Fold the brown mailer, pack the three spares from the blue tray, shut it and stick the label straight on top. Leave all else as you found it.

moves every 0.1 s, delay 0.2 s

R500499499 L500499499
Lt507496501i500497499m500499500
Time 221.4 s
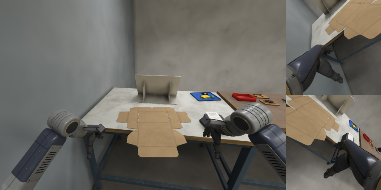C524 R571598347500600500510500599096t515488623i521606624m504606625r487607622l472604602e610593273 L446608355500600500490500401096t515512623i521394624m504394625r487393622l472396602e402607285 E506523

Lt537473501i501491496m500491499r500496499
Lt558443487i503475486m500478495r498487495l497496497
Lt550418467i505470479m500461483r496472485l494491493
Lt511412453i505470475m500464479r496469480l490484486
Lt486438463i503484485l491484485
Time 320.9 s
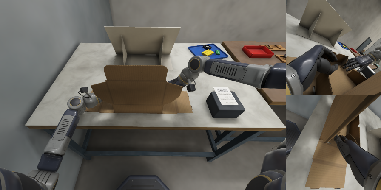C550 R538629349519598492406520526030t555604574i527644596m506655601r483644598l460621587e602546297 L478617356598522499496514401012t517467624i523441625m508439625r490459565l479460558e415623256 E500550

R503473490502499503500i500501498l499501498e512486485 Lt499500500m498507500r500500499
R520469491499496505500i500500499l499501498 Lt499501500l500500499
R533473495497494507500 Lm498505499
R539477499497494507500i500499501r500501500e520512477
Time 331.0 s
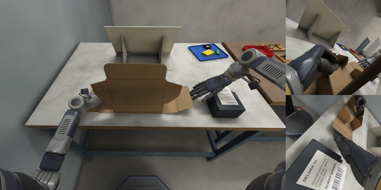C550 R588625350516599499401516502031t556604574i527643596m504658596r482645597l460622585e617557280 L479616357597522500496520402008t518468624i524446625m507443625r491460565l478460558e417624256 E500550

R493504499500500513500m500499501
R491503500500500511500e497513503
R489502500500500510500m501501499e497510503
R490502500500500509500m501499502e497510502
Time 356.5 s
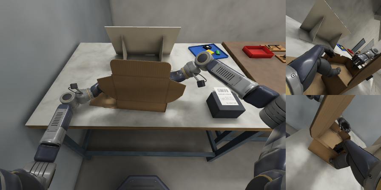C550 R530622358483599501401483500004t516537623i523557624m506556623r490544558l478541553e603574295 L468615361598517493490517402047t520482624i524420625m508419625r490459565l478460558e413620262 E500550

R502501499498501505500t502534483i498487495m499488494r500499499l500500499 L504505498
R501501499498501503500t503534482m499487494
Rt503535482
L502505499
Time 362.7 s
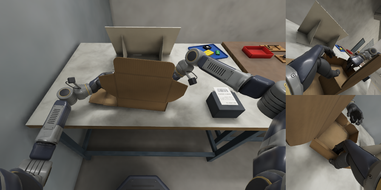C550 R529625359505600502400505501003t516536624i523555624m505553622r490543553l478541551e599566301 L469607361598518493489518402053t515487624i524420625m507419625r490459566l478460559e410618264 E500550

R502504498498500498500 L484500500514512512500
R503503498498500498500 L481499499516514515500
R504503499 L478500497519516517500
R506503500498499499500 L476502496521518519500
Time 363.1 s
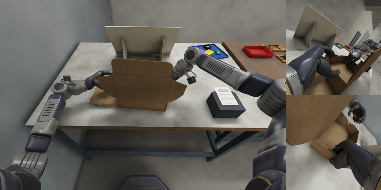C550 R529624359509600501400509501003t516537624i523556624m505554623r490543554l478541551e598565301 L464608360593533484474529408053t515487624i524420625m507419625r490459566l478460559e406613269 E500550

R509503501499497500500 L475504494522519521500e486470521
R511503502499496500500 L475506493523519521500e487471517
R513503503499496500500 L474509491523519521500
R512503503499496500500 L475511489522519521500
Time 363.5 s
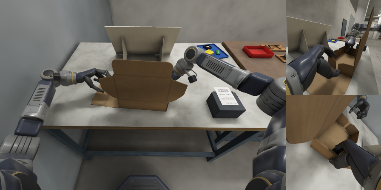C550 R531624359510599500401510498003t516537624i523556624m505554623r490543554l478541551e597565301 L452610358573564477441542431053t515487624i524420625m507419625r490459566l478460559e400601279 E500550

R510503502499497500500 L476512488521518520500
R507503501499498500500 L478513488520517518500
R504503500 L481512489517515516500
L484511490514513514500e491494493
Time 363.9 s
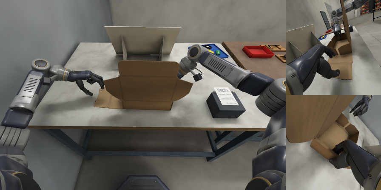C550 R536624360510600500401510493003t516537624i523556624m505554623r490543554l478541551e597565301 L439615354544589486414537466053t515487624i524420625m507419625r490459566l478460559e395593281 E500550

L488509492511510511500
L492506494508507508500
L496503496504504504500
hold
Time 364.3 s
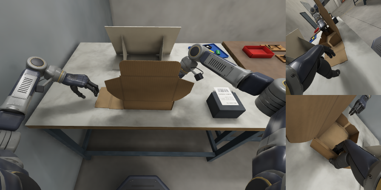C550 R536624361510600500401510492003t516537624i523556624m505554623r490543554l478541551e597565301 L431621351523597501403523491053t515487624i524420625m507419625r490459566l478460559e392591278 E500550

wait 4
L501499499
hold
L501500499
L501500499
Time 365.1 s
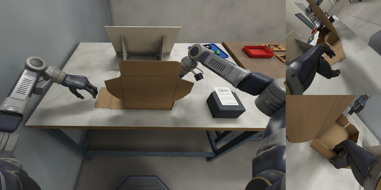C550 R536624361510599500401510492003t516537624i523556624m505554623r490543554l478541551e597565301 L430621350519598504402519495053t515487624i524420625m507419625r490459566l478460559e391591277 E500550

hold
Lt501500500i500499500
Lt516492501i501489500m500495501r500500501
Lt541472494i502471495m500477502r500502515l501501507
Lt553450479i503449481m499454496r496477547l497492531
Lt538434461i502452475m498439480r493426548l487458544
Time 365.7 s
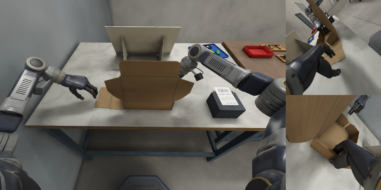C550 R536624361510599500401510492003t516537624i523556624m505554623r490543554l478541551e597565301 L430621350519598504402519495054t524484625i524413625m507416626r490460566l478461559e391591276 E500550

Lt500432454i501472482m498457481r492396513l479424523
Lt485454467i500490491l483430499
Lt488481485i500494494m499490490r499463479
Lt492495497r500491491l500485488
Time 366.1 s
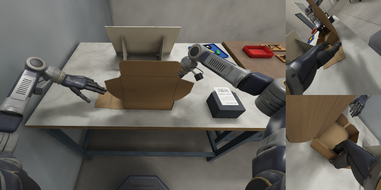C550 R536624361510599500401510492003t516537624i523556624m505554623r490543554l478541551e597565301 L430621350519598504402519495035t569408582i527362602m505354610r482375613l462405603e391591276 E500550

L503502498t496499502l501493493
L512513494501501501500
L521525490501502501500
L523526491501501500500t500499499
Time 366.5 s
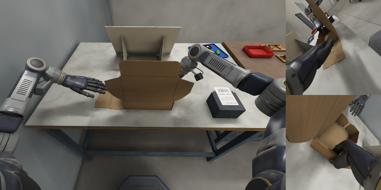C550 R536624361510599500401510492003t516537624i523556624m505554623r490543554l478541551e597565301 L431623350519598504402519495030t556397575i527357597m504347602r482356598l460378587e391592276 E500550

L521520493503499500500
L519514495506499501500t501500499e504513488
L518510498509500503500t499500500e503509490
Rt503534483i498485493 L517503507510503506500t499500500
